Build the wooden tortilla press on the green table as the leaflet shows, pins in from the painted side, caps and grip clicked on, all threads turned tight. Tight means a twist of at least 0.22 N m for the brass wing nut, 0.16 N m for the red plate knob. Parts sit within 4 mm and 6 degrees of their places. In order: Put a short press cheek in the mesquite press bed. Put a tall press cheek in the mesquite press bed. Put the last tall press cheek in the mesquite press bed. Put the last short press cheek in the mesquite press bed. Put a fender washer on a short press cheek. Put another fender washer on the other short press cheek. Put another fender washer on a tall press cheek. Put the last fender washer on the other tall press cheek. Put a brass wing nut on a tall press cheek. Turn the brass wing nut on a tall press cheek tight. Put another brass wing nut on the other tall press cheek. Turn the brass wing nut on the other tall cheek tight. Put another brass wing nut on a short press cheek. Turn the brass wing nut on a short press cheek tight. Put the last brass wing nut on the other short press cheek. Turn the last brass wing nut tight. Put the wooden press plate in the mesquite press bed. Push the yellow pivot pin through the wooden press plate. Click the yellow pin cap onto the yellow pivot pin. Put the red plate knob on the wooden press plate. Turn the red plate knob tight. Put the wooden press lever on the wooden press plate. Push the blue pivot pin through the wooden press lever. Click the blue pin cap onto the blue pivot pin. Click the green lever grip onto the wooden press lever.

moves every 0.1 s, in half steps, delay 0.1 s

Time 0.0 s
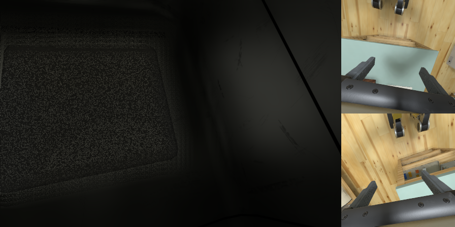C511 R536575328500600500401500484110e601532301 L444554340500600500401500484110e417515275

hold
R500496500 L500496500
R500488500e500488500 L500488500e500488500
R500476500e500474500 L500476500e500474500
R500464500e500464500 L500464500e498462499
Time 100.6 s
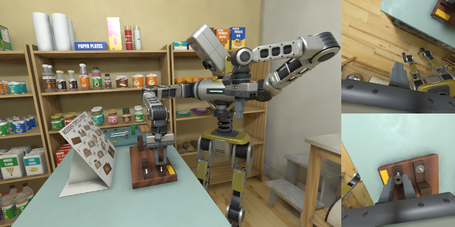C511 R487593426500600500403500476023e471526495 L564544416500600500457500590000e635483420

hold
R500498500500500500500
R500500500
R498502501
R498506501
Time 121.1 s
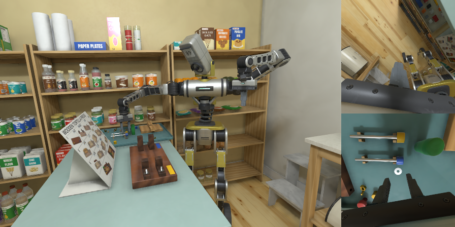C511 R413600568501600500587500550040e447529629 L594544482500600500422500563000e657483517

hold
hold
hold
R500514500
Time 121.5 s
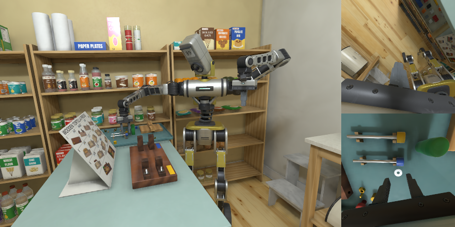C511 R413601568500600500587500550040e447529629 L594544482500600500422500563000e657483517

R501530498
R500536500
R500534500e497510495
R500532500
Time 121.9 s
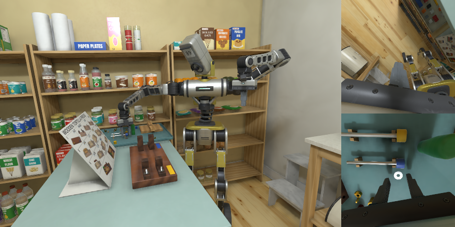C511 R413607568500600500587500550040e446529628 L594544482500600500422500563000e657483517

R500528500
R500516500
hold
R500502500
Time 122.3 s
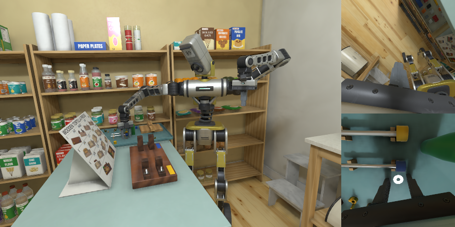C511 R413612568500600500587500550040e446530626 L594544482500600500422500563000e657483517

R500502500500500500495
hold
R500502500500500500495
hold
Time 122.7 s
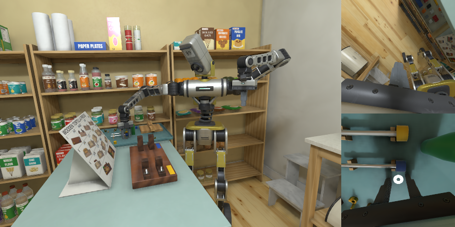C511 R413612568500600500587500550030e445530626 L594544482500600500422500563000e657483517

R500502500500500500495
hold
R500502500500500500495
hold
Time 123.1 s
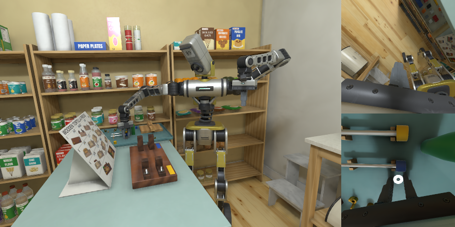C511 R413612568500600500587500550023e445530626 L594544482500600500422500563000e657483517

R500502500500500500495
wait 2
R500472500
R503442497
R510420485500494500500e508494512
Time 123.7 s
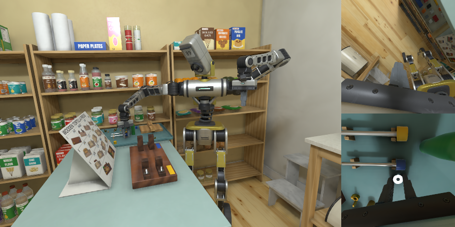C511 R413608568500600500587500550023e446530627 L594544482500600500422500563000e657483517

R520416467500488500500e498496499
R533432444501480498500e484498479
R544456428501472498500
R552478416500468500500
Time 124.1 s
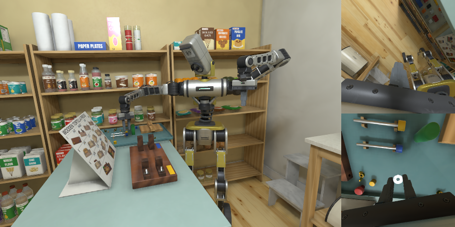C511 R418593559500600500581500559023e446529627 L594544482500600500422500563000e657483517

R554494413500468500500
R554498413500468500500
R554500413498468499500
R553500411498468499500
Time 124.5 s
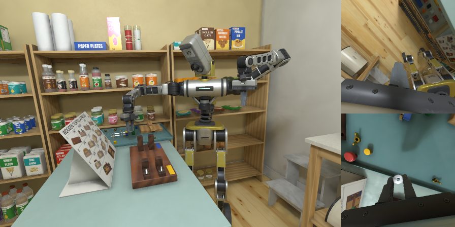C511 R430591541500600500564500577023e438527614 L594544482500600500422500563000e657483517

R552500413500468500500
R552500413500468500500
R553500414498468499500
R553498414498468499500
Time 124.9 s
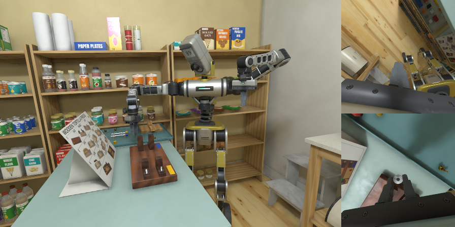C511 R441591522500600500544500590023e432526595 L594544482500600500422500563000e657483517

R550500422500470500500
R535514446499478502500
R517524470
R503518490498496499500
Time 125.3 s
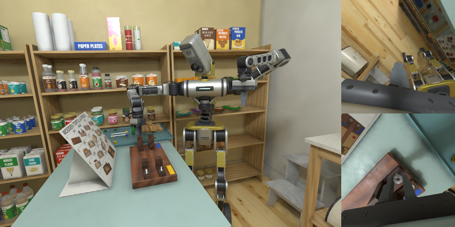C511 R450593508500600500527500596023e431525577 L594544482500600500422500563000e657483517

R501506498
R502502501500500500500
hold
R499500502
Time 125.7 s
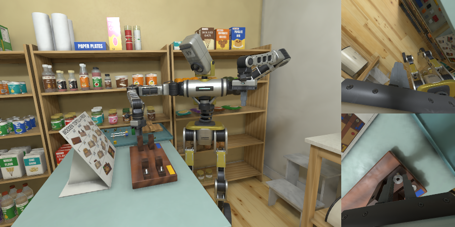C511 R450594507500600500526500597023e431526575 L594544482500600500422500563000e657483517

hold
R500502500
R500506500
R500510500
R500510500
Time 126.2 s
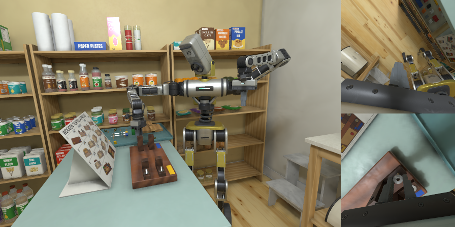C511 R450595507500600500526500597023e431526575 L594544482500600500422500563000e657483517

R500510500
R498510499
R498512499
R500512500
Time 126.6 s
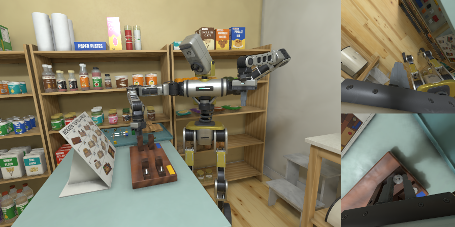C511 R450597507500600500526500596023e431526575 L594544482500600500422500563000e657483517

R500510500
R500510500
R500510500
R501510498
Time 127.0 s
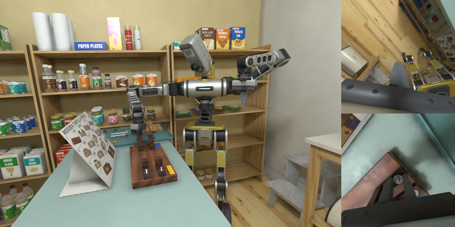C511 R450600507500600500526500597023e431527575 L594544482500600500422500563000e657483517

hold
R502502501
hold
hold
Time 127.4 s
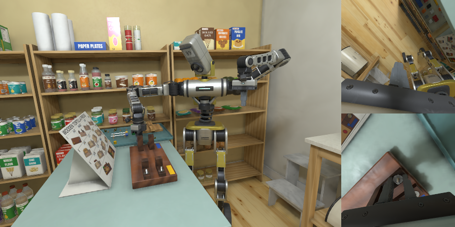C511 R450601507500600500526500597023e431527574 L594544482500600500422500563000e657483517

R500500500500500500511
hold
hold
hold
R497496500500502500500
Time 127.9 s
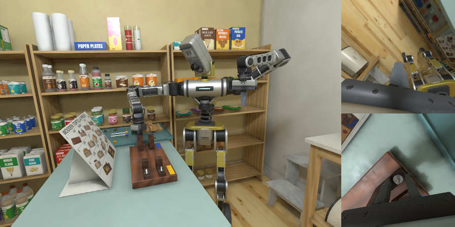C511 R450601507500600500526500597034e431527574 L594544482500600500422500563000e657483517

R489476507500506500500
R474456515500514500495
R439464535500532500500
R406486557500550500500
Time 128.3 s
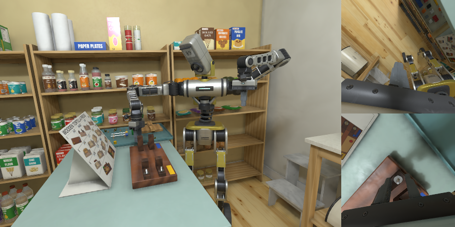C511 R446595509500600499533501594034e431526577 L594544482500600500422500563000e657483516

R388500568500560500500
R388502568500560500500
R390500567502560501500
R390500567502560501495e508504543
